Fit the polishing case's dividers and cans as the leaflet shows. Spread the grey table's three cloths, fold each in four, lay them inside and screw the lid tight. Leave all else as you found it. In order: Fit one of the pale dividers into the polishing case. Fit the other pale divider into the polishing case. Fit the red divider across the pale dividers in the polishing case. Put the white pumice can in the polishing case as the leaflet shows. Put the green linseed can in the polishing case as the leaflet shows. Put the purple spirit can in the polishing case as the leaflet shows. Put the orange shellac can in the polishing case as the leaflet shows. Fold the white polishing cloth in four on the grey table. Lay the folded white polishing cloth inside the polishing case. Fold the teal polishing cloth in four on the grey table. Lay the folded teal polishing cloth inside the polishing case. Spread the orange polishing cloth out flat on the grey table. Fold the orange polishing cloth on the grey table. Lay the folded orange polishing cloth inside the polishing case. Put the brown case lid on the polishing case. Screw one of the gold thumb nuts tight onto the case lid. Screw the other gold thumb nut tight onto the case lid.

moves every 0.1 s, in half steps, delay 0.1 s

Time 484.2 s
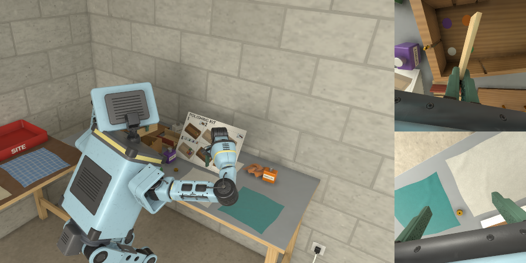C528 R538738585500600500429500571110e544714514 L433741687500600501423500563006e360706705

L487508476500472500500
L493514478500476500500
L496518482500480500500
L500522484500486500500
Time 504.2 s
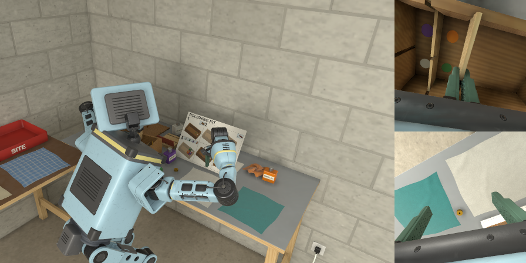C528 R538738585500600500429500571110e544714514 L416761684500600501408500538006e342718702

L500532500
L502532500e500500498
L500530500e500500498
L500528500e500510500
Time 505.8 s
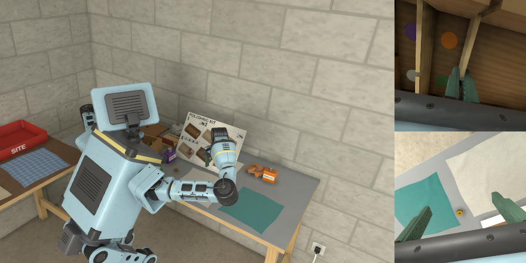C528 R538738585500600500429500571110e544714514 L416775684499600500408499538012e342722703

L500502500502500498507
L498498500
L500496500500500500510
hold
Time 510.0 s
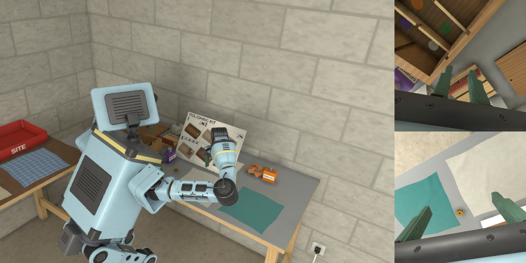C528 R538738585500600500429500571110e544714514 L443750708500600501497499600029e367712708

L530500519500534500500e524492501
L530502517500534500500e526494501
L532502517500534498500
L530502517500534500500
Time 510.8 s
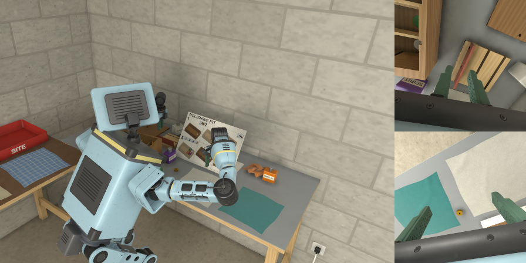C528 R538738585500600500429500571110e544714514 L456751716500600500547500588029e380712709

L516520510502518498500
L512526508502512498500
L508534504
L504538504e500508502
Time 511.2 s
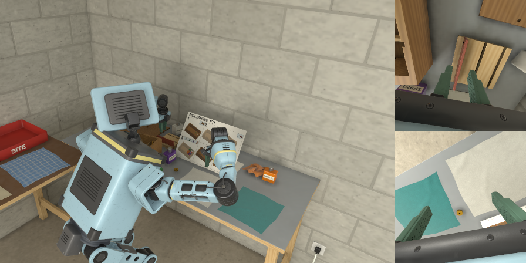C528 R538738585500600500429500571110e544714514 L459757717501600501555499584029e382715709

L502538502
L502532502
L500532502
L500530500
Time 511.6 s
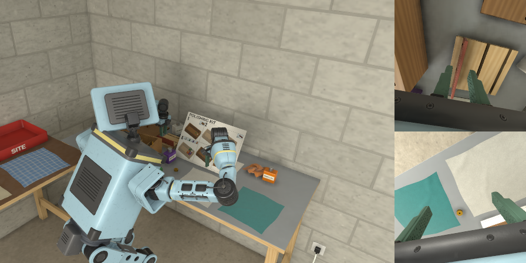C528 R538738585500600500429500571110e544714514 L459764718501600501555499584029e382717710

L500528500
L500526500
L500526500
L500526500
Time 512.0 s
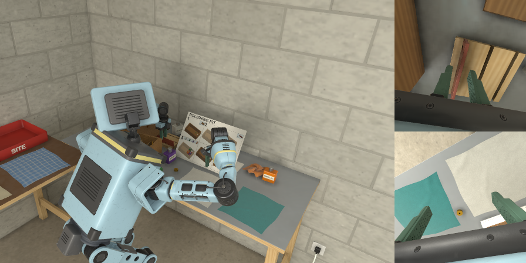C528 R538738585500600500429500571110e544714514 L459770718501600501555499584029e382720710

L500524500
L500520500
L500512500
L500506500
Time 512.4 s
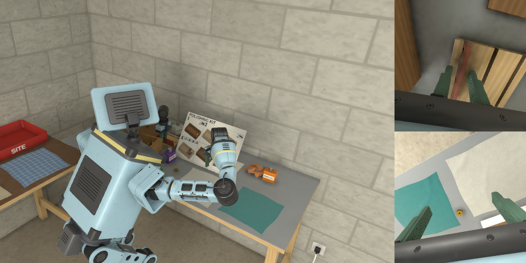C528 R538738585500600500429500571110e544714514 L459775718501600501555499584029e382722711

hold
L500502500
hold
hold
L500500500500500500471
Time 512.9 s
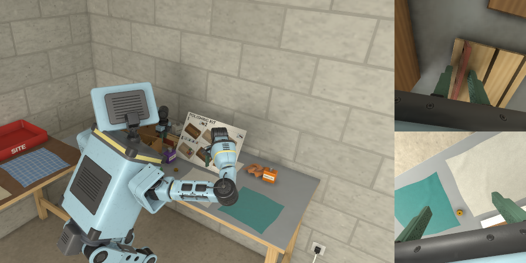C528 R538738585500600500429500571110e544714514 L459775718501600501555499584029e382722711

hold
hold
hold
hold
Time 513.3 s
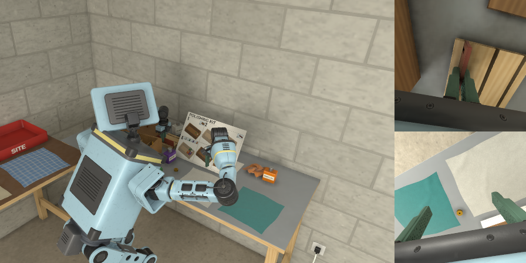C528 R538738585500600500429500571110e544714514 L459775718501600501555499584005e382722711

hold
L500496500
L500490500
L500484500
L500478500
L500472502
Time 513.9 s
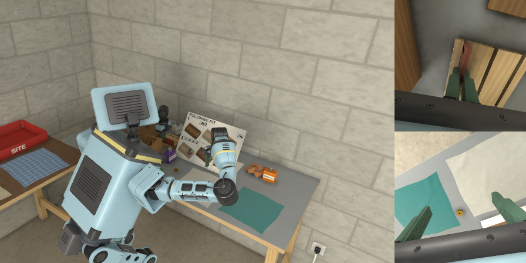C528 R538738585500600500429500571110e544714514 L459773718501600501555499584005e382721710

Re500500502 L500468502e502480498
L498466500
L498460498
L498452498
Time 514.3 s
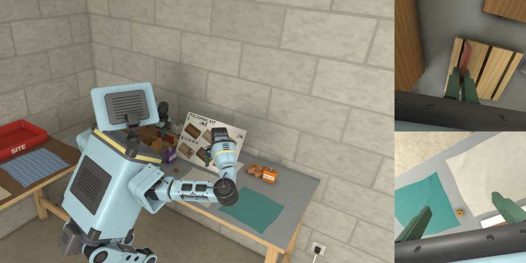C528 R538738585500600500429500571110e544714514 L459764718501600501555499584005e382717710

L498446498
L498442496
L496438494
L486444488500498502500e496472494
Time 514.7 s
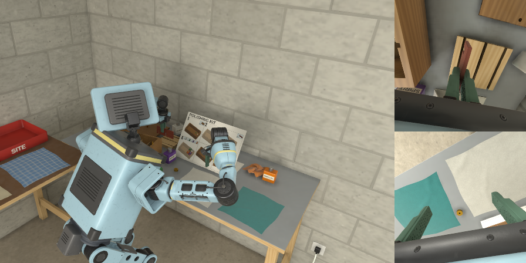C528 R538738585500600500429500571110e544714514 L458753717501600501555498584005e382712709

L477454479e482472494
L465468469498494500500
L453480461498492500500
L445488453500492500500
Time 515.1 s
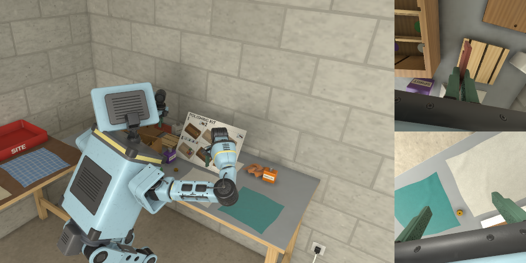C528 R538738585500600500429500571110e544714514 L452744712500600501552499586005e376709708

L441492448500490500500
L439496446498490502500
L439496446498490502500e446498493
L441496446498490500500
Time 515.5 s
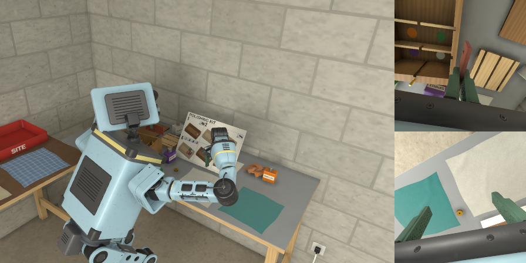C528 R538738585500600500429500571110e544714514 L437743699500600501545499589005e364709707

L443496446498492500500
L449500451498492502500
L461506459500494502500
L475510465500496500500
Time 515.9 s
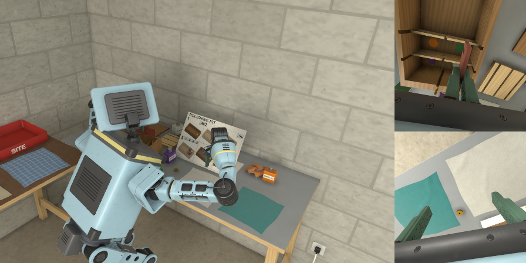C528 R538738585500600500429500571110e544714514 L427743689500600500540500592005e355711706

L485514470
L493516474
L499516480
L500512486
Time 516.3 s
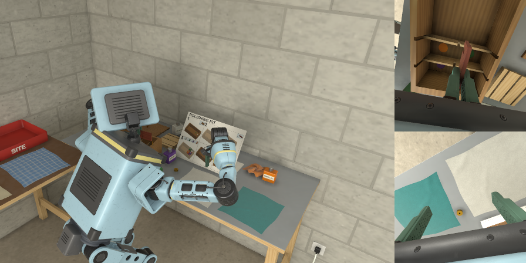C528 R538738585500600500429500571110e544714514 L424746683500600501539499592005e353712705

L500508490
L500504496
hold
L500500500
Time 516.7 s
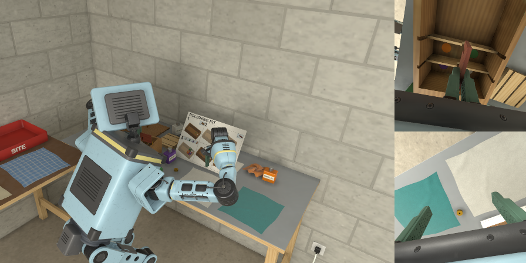C528 R538738585500600500429500571110e544714514 L424747681500600500539500592005e353712705

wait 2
L500502500
hold
L502504500
L502506500
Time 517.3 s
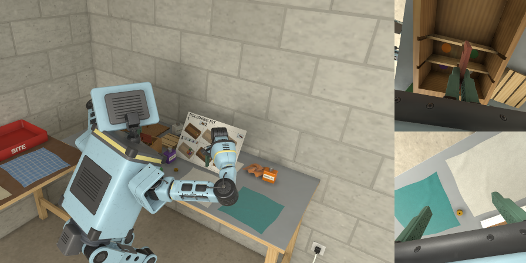C528 R538738585500600500429500571110e544714514 L424748681500600500539500592005e353712706

L502506498
L502506498
L502508500
L500510500e494496498
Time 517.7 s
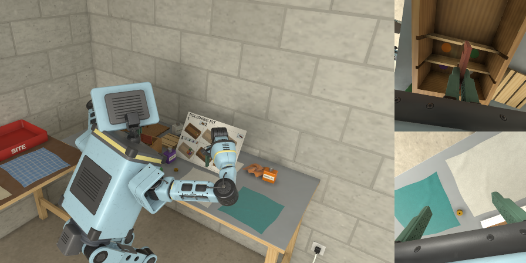C528 R538738585500600500429500571110e544714514 L425749681500600500539500592005e354712706

L500510500e494496498
L500508500
L500508500
L500506500
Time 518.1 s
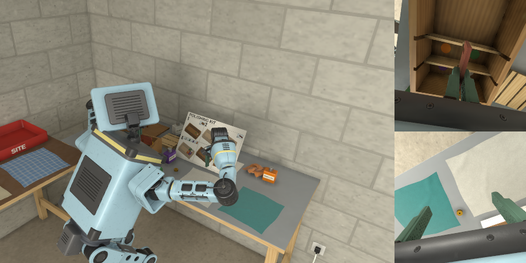C528 R538738585500600500429500571110e544714514 L425751681500600500539500592005e353712706

hold
hold
hold
L500506500
L500512500
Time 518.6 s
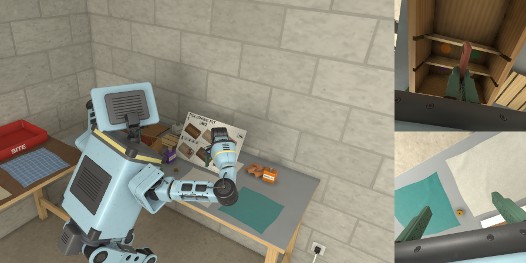C528 R538738585500600500429500571110e544714514 L425752681500600500539500592005e353713706

L500518500
L500524500
L500528500
L500528500
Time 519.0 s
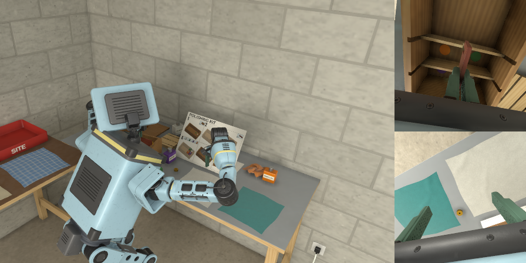C528 R538738585500600500429500571110e544714514 L425757681500600500539500592005e352715706

L500526500
L500526500
L500526502
L500526502
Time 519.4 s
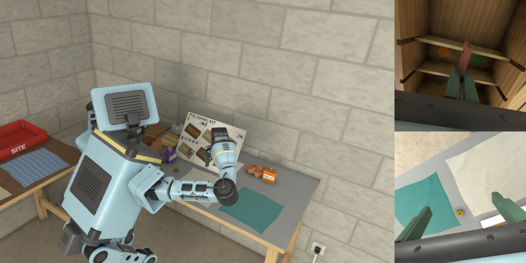C528 R538738585500600500429500571110e544714514 L425764681500600500539500592005e352717706

L500520500
L500514500
L500510500
L500510500
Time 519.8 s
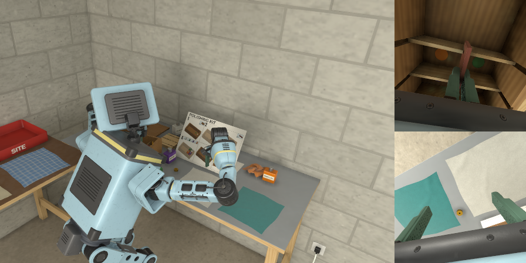C528 R538738585500600500429500571110e544714514 L425767681500600500539500592005e352719706

L500510500
L500508500
L500506500
L500504500
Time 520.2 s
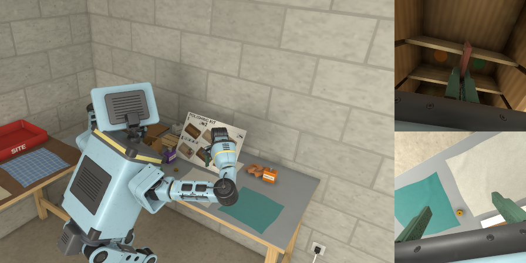C528 R538738585500600500429500571110e544714514 L425769681500600500539500592005e352720706

hold
hold
hold
L500504500
L500506500
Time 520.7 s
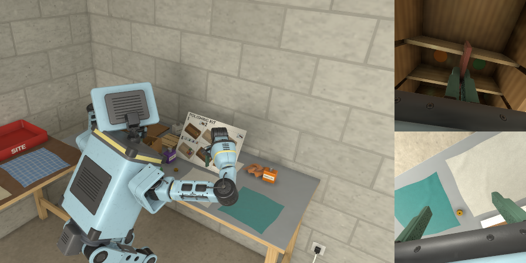C528 R538738585500600500429500571110e544714514 L425769681500600500539500592005e352720707

L500510500
L500512500500498500500
L500514500
L500514500
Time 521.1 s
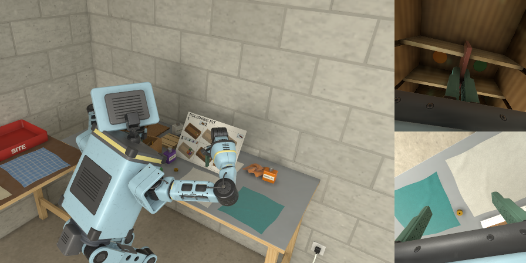C528 R538738585500600500429500571110e544714514 L425772681500600500538500592005e352721707

L500514500
L500512500
L500510500
L500508500
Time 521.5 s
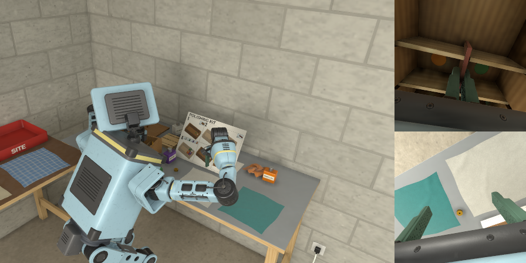C528 R538738585500600500429500571110e544714514 L425774681500600500538500592005e351722707

hold
L500508502
hold
hold
L500508500500500500510
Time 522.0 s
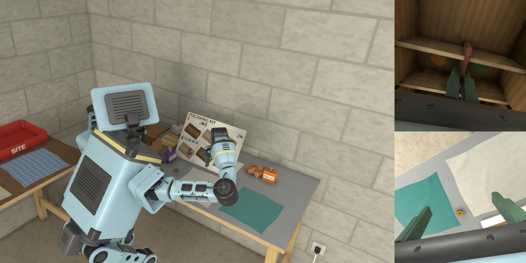C528 R538738585500600500429500571110e544714514 L425774681500600500538500592005e351722707

L500506500500500500503
L500504500500500500509
L500496500
L500496500500500500514
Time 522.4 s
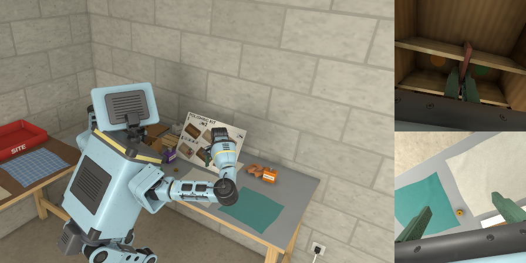C528 R538738585500600500429500571110e544714514 L425775681500600500538500592017e352722707

L500496500
hold
hold
hold
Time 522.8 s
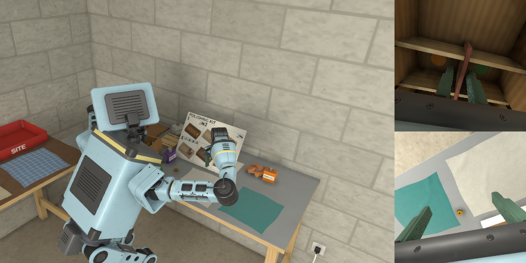C528 R538738585500600500429500571110e544714514 L424774681500600500538500592024e352722707

hold
L500492500e502490498
L500480500500500500503e502486498
L500466500e500486498
L500454500e500482498
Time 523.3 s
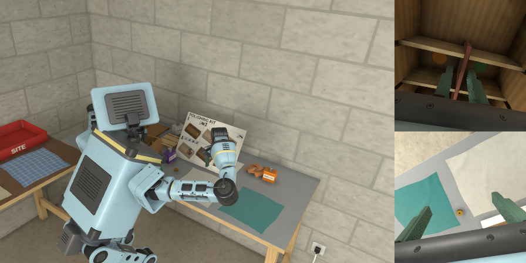C528 R538738585500600500429500571110e544714514 L424770681500600500538500593027e351720706

L502442502e502478498
L506436506500498500504e506474498
L512444518500492498500
L521456533500486496500
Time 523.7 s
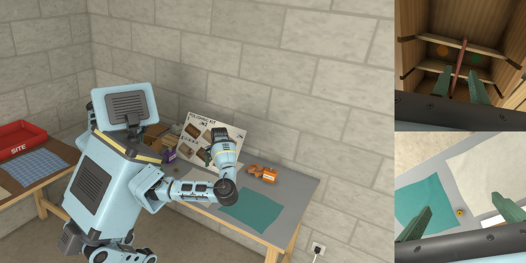C528 R538738585500600500429500571110e544714514 L426757683501600500535500593031e353715706

L533472549502480494500
L542484563502474490505
L548492571502470490500
L550496575502468490500e522494505
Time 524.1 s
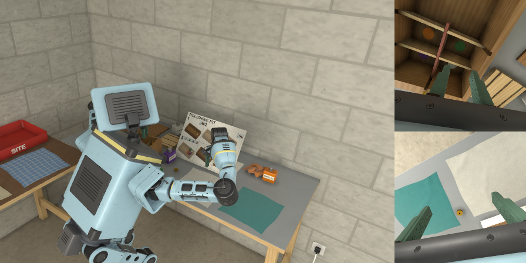C528 R538738585500600500429500571110e544714514 L435753696507600502517497598036e356714707

L552498577502468488500
L552496577502468488505
L552496577502468488500
L552496577502468488500
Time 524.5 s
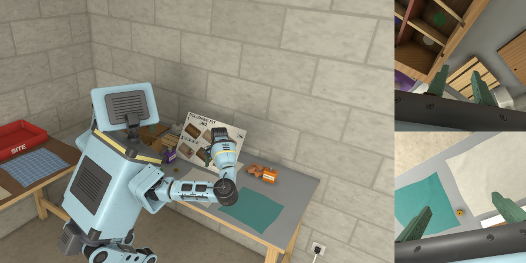C528 R538738585500600500429500571110e544714514 L446752713514599505493496600041e363714708

L552498577504468488500e538496505
L552496579504468488505e538492503
L550496577502468488500e542496503
L550498577502468488503e548500503
